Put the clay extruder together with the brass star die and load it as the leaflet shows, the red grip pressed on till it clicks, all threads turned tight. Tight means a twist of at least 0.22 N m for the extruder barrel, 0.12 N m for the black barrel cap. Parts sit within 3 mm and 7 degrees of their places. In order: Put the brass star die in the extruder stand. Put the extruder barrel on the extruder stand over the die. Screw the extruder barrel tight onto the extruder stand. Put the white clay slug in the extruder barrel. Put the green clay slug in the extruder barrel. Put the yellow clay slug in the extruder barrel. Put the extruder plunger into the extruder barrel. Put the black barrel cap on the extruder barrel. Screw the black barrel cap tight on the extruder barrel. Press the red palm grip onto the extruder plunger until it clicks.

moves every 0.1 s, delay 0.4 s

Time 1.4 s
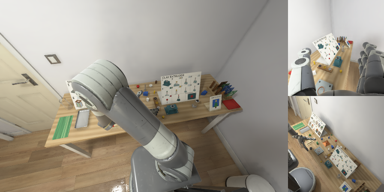C550 R508642356584507553552510415152t500408676i530590678m500590678r470590678e476545297

hold
Ri500503499r500503499
Ri500513494r500513494
Ri500520490r500520490
Ri500528483r500528483
Ri500522485r500522485
Ri500512491r500512491
Ri500506495r500506495
Ri500503497r500503497
Rt500501500m500499500
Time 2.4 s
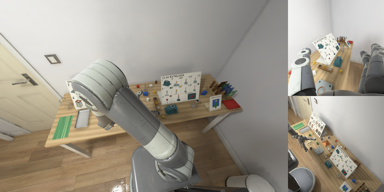C550 R508642356584507553552510415152t500408676i530610668m500590678r470610668e476545297

R500504502499501502500t500509500i500502498m500491500r500502498
R500511505497502504500t500512500m500488500
R499519509495504507500t500511499m500489499
R499524511494505509500t500509499m500490499
R499527513493506511500t500508500m500489500
R500529513493506512500t500507500m500488500
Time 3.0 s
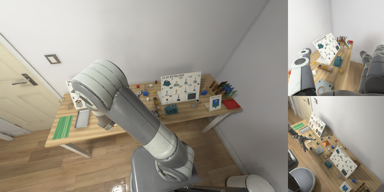C550 R508642356584507553552510415152t500408676i530622660m500589678r470622660e476545298

R501530513493506512500t500507500m500488500
R502531512493505512500t500507500m500488500
R502532511494505513500t500507500m500488500
R504533511494505514500t500508500m500488500
R504533511494505514500t500509500m500488500
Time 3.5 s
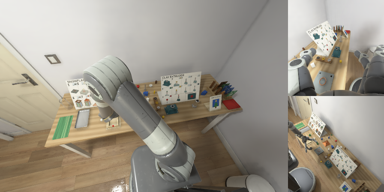C550 R507657362586528542542509409120t500425676i530622660m500568678r470622660e478548307

R505532511494505514500t500509499m500488500
R505531512494505514500t500510499m500488500
R506529513495504514500t500510500m500488500
R507525515495504514500t500510500m500488500
R508521516496505514500t500510500m500494500
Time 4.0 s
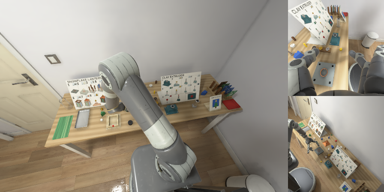C550 R509675368581551529530506405092t500435676i530622660m500550678r470622660e483551319

R510516519496505514500t500512500m500495500
R511511522496505515500t500512500m500496500
R513505525497505515500t500512500
R515501527497505514500t500512500
R516497528498505514500t500503500m500494499
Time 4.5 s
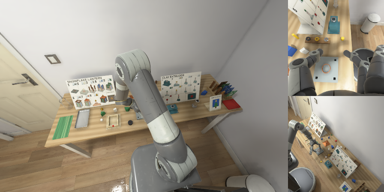C550 R512691375568571516519504402062t500449676i530622660m500533678r470622660e493554330

R516496529498505515500t500510498i500499500m500483495r500499500
R518495529498505514500t500502500i500503497m500499500r500503497
R519496529499504514500t500509498i500501499m500494498r500501499
R519497527499504514500t500501501i500505496m500510503r500505496
R520497526500505515500i500505496r500505496
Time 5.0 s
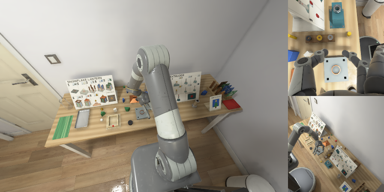C550 R517694387551586506510502400043t500463676i530622660m500530678r470622660e512552337

R521500525500505514500
R520503523500504513500i500503497r500503497
R516507518500503512500m500501500
R513511513501503510500
R509515507501502506500
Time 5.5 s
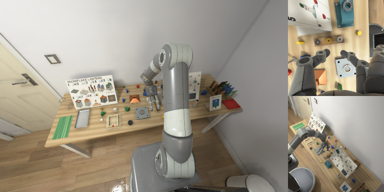C550 R528692404524597500499500400034t500469676i530622660m500526678r470622660e533552341

R504518503500501503500
R500514501
hold
R500500499
hold
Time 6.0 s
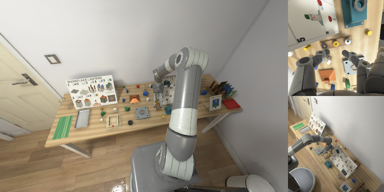C550 R535696413507600499493500400038t500468676i530624657m500529678r470624657e549559345

hold
R499506499
R498515498
R498522498500501500500
R500524499
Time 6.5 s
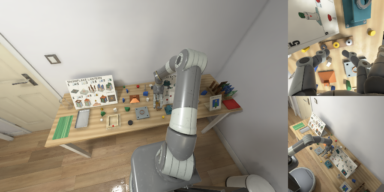C550 R536701413505600499492500400038t500468676i530624657m500529678r470624657e550561347

R501524500501501500500
R501524500501501500500
R501521499500501500500
R501516500
R500510500
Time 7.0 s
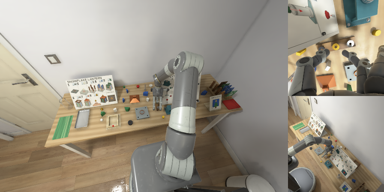C550 R535709413505600499492499400038t500468676i530624657m500529678r470624657e549566350

hold
hold
hold
Rt500501500m500499500
Rt500505500m500495500
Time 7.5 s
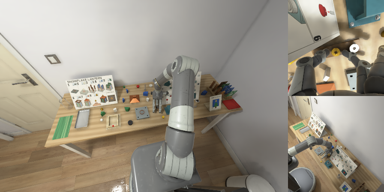C550 R536719413505600499490500400038t500468676i530624657m500529678r470624657e549573354

hold
Rt500505500m500495500
Rt500505500m500494500
Rt500505500m500495500
Rt500501499m500498499
Rt500503499i500496503m500495498r500496503
Ri500493506r500493506
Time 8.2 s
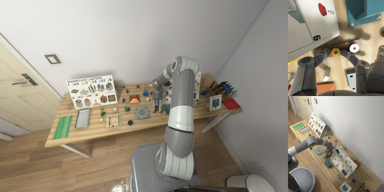C550 R536719413505600499490500400029t500472676i530624657m500525678r470624657e549573354

Rt500504499i500492506m500494498r500492506
Ri500493505r500493505
Ri500493505r500493505
hold
hold
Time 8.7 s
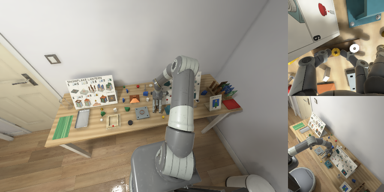C550 R536719413505600499490500400026t500474676i530620661m500523678r470620661e549573354

R500493500
R500483500i500498501m500495499r500498501
R499474500500499500500
R498471499500498500500
R498471499500498500500
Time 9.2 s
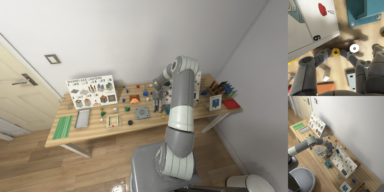C550 R536719413505600499490500400025t500474676i530612667m500523678r470612667e549573354

R497471500500498500500
R499470499500498500500
R501470497499498500500e509484486
R509472491499498500500e516484483
R521477484499498500500e519483479
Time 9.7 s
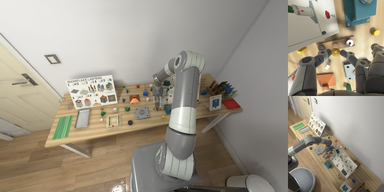C550 R535705412505600500493501400025t500474676i530610668m500523678r470610668e549564349

R531486478500496500500e527486478
R539495476500495500500e536492479
R543503476499494500500e543499480
R543507477499494500500e543504481
R538513480500495501500e539509484
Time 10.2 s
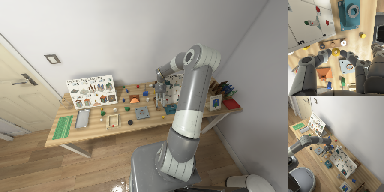C550 R541690407505600500497500400025t500474676i530610668m500523678r470610668e555554339

R531520483500495501500e534514490
R520523489499496500500e524516498
R509523495e512514506
R502517499e503509507
Re500503504
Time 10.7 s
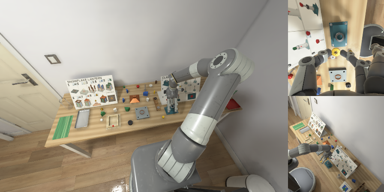C550 R562694395505600501508501400025t500474676i530610668m500523678r470610668e576554329

hold
hold
R501500500
R506501501
R512503501
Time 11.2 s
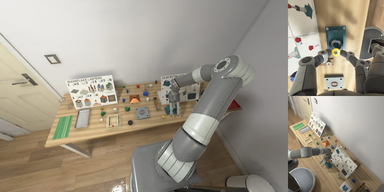C550 R566703393505600500511500401025t500474676i530610668m500523678r470610668e583560330

R511505500501500500500
R507506500
R502504500
hold
hold
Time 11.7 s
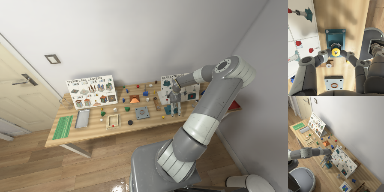C550 R570703393505600500511500401025t500474676i530610668m500523678r470610668e584561329

R500500500
Rt500503499m500496499
Rt500501500m500499500
Rt500499500m500501500
Rt500498500m500502500
Rt500496500m500503500
Rt500495500m500504500
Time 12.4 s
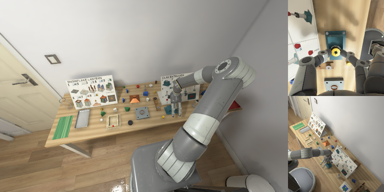C550 R571705393505600501511500401025t500474676i530610668m500523678r470610668e585562330

Rt500497500i500501499m500504500r500501499
Ri500508495r500508495
Ri500509494r500509494
Ri500511492r500511492
Ri500507494r500507494
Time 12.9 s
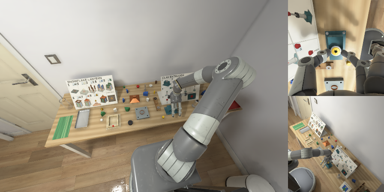C550 R571705393505600501511500401031t500472676i530610668m500526679r470610668e585562330

Ri500505496r500505496
Ri500503498r500503498
hold
hold
R501487500500499499500t500492500m500507500e507498491
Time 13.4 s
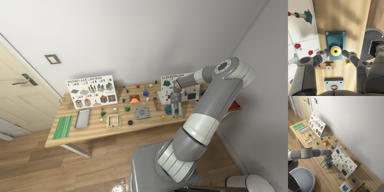C550 R571705393505600501511500401036t500470676i530621660m500529679r470621660e585562330

R505474500500499498500t500491500i500501499m500509500r500501499e514495482
R517468498501498494500r500501499e511490479
R529469497501495489500m500504499e505486480
R539476497502494486500e497484484
R546484496503493484500r500502498e491484489
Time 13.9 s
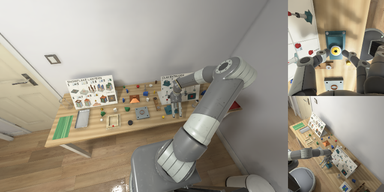C550 R571703393506600501511500401039t500468676i530624658m500530679r470624658e586561328

R549489499503491484500
R549490504503489486500
R549492508504487487500
R549495511504486488500e503499495
R548499516505485490500e509505497
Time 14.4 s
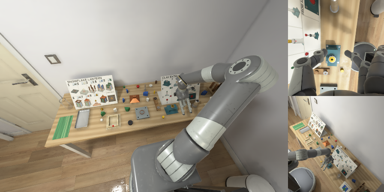C550 R588689392525597506521501402054t500461676i530623658m500538678r470623659e587554318

R548504519505486491500e512510500
R544509519505487492500e514514503
R537514517505488493500e510515507
R523518511504492495500e503512512
R509518505502496497500e498510514
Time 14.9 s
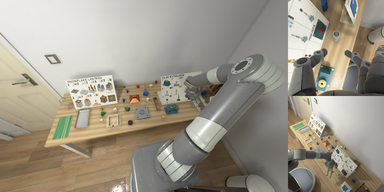C550 R615685397543588521544500410054t500461676i530623658m500538678r470623659e588552315

R501512502e498506510
Re499502504
hold
R500501499
hold
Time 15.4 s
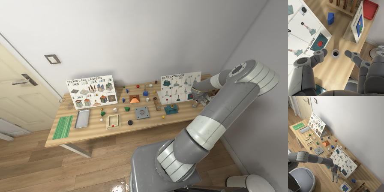C550 R631692405547582534559500420054t500461676i530623658m500538678r470623659e591559320

R500502500
R500510500
R500520499
R500525499
R500524500
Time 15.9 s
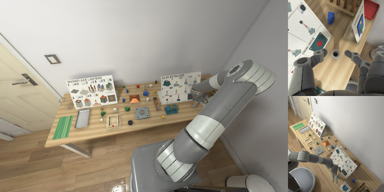C550 R632693405547581535559500420054t500461676i530623658m500538678r470623659e591559321

R500519500
R499514500e507512503
R499508500
hold
hold
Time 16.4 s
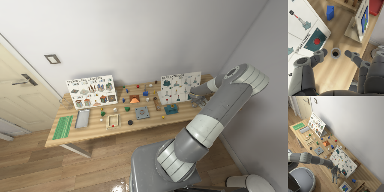C550 R632703405547581535559500419054t500461676i530623658m500538678r470623659e594566324

hold
Rt500506499m500495500r500502498
hold
Rt500505500
Rt500505500m500496500
Rt500504500m500496500
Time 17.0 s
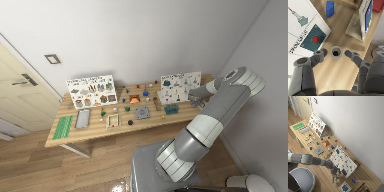C550 R632707405547581535559500420054t500461676i530623658m500538678r470623659e596569325

Rt500505500m500496500
Rt500505500m500496500
Rm500496500
Rt500504500m500496500
Rt500505500m500496500
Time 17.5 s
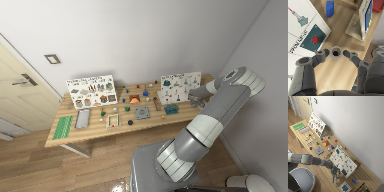C550 R632707405547581535559500420040t500468676i530623658m500531678r470622660e596569325

Rt500500501m500501500
Rt500505499i500500499m500492498r500501499
Rt500510496i500496503m500484494r500498502
Rt500514494i500493506m500478492r500494505
Ri500493506r500492506
Rt500514496i500494504m500478493r500491506
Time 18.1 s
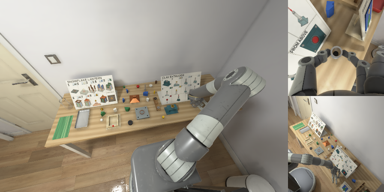C550 R632707405547581535559500420031t500473676i530623658m500527678r470622660e596569325

Ri500495504r500493505
Ri500495503r500492505
Rt500514495i500494504r500492505
R499493499
R497482499i500495503r500494503
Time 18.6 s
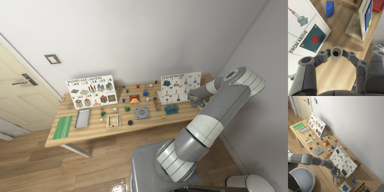C550 R632707405547581535559500420028t500474675i530612667m500525677r470613667e596569325

R488473496
R474469492500501500500m500478492r500495502e483472490
R462469489500502500500i500498501r500495502e479471490
R455473488e475472492
R451477489500501500500r500496502e474475495
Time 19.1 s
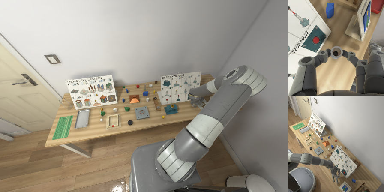C550 R631704404547581535559500420028t500475675i530605672m500525678r470603673e594566324

R450479489e474478496
R449480491i500498501e473480497
R448482492e473483498
R447484493499501500500e474486500
R446488494e475490503
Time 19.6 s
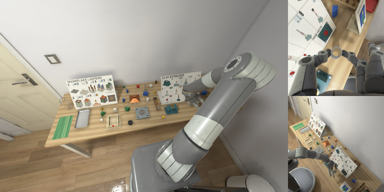C550 R611689399548581534558501418027t500475675i530602674m500525678r470596676e583551319

R450496494e480496508
R459505494e486502512
R472513496e494508516
R486519498
R496517500
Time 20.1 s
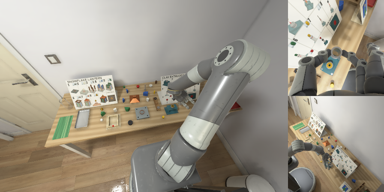C550 R586680395548581534557500418027t500475675i530600674m500525678r470594677e569542319

R500509500
hold
hold
hold
R497497497502500497500
